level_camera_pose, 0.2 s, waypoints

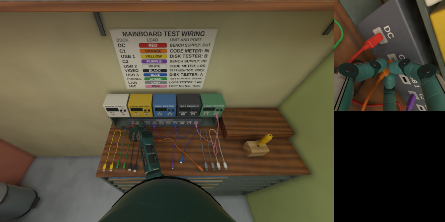R -183 749 495, -5 56 83, 84 -42 33, 7, tips 0 -13 152, 6 3 148, -14 8 152. Base. Head 0 50. Camera 807, 0 77 64, 100 0 0
R454687374495556583584458533007t500500500i500500500m500500500 B500500500 E500500

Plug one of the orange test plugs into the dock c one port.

R454687377495556583584458534000t499518490i487492491m523487484 E499496
